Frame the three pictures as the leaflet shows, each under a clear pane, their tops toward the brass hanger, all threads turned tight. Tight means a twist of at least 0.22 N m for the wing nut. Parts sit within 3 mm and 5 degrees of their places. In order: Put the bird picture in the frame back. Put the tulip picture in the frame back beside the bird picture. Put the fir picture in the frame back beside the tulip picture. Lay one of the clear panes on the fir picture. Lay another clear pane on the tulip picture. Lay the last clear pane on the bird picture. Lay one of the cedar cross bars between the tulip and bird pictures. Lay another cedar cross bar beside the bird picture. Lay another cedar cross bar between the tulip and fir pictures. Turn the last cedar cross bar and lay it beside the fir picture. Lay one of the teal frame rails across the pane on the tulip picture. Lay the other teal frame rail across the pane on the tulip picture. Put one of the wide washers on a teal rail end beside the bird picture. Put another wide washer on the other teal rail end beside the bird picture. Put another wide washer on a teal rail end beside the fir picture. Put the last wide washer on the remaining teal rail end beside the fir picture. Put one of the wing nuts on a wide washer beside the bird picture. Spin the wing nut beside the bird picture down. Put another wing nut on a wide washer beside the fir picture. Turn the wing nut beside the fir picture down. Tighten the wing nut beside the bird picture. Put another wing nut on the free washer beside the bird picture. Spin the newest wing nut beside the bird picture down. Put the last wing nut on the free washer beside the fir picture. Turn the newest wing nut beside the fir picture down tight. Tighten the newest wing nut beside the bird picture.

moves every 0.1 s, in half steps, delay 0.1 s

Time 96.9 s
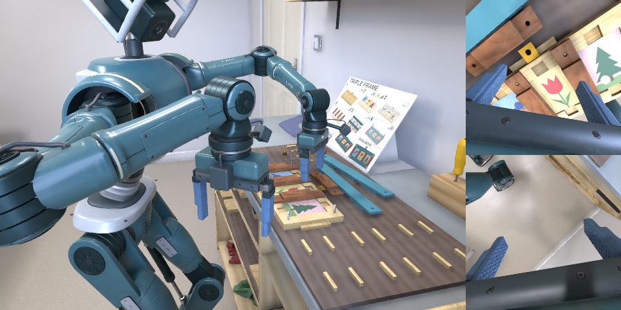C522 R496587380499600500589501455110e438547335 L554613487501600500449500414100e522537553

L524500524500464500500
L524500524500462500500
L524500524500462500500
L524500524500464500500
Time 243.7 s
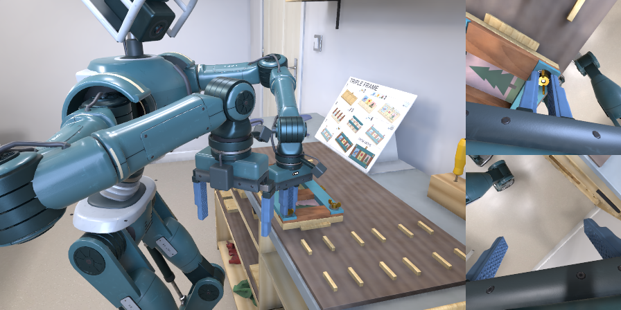C522 R496587380499600500589501455110e438547335 L528620444499600500413499451014e527541516

L500500500500542500496
L500500500500580500500
L500502500500596500500
L500502500500600500500
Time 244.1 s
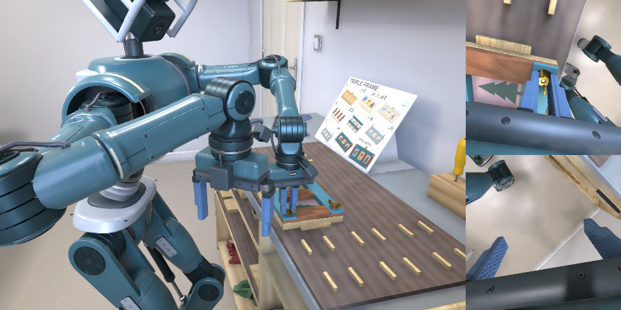C522 R496587380499600500589501455110e438547335 L528620444500600500400500499014e527542516

L500502500500602500500
L500502500500600500500
L500502500500600500500e500500500
L499502501501602501500
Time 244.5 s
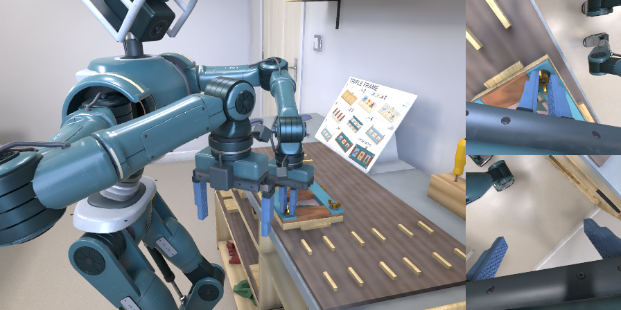C522 R496587380499600500589501455110e438547335 L528620444500600499427501568014e527543517

L499502501501602501500
L499502501500594500500
L499502501500560500500
L499502501501524499505
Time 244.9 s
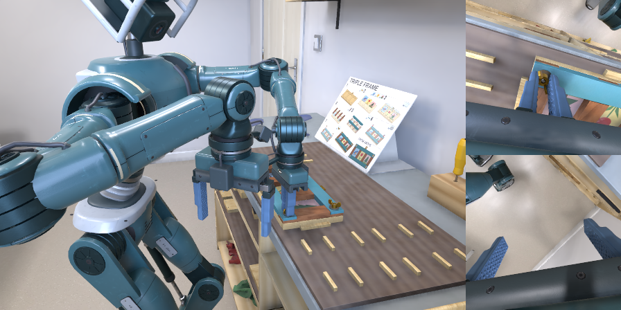C522 R496587380499600500589501455110e438547335 L528620444500600499480501598015e528544517

hold
hold
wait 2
L499502501501504501517
hold
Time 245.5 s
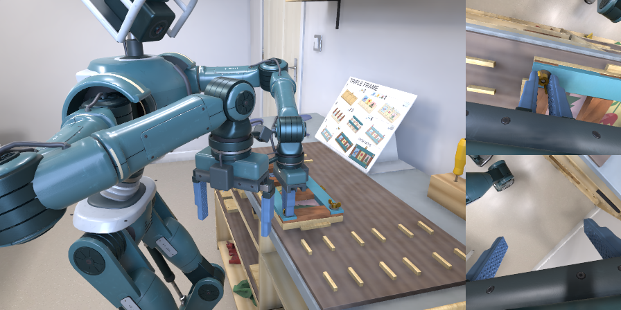C522 R496587380499600500589501455110e438547335 L528620444500600499482501598015e528544517

hold
hold
hold
hold
L501482499
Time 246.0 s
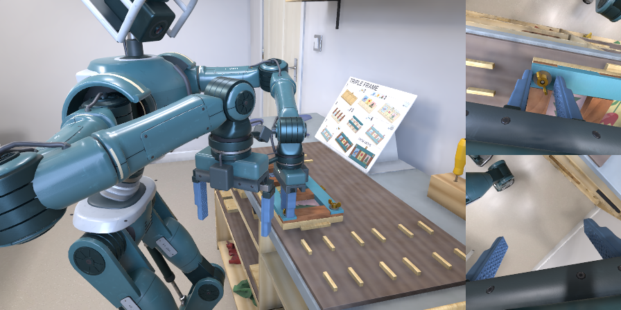C522 R496587380499600500589501455110e438547335 L528620444499600500483500599032e528544517

L500466500500498500500
L498460504499494499500
L497464511500488500504
L494478524500478500500
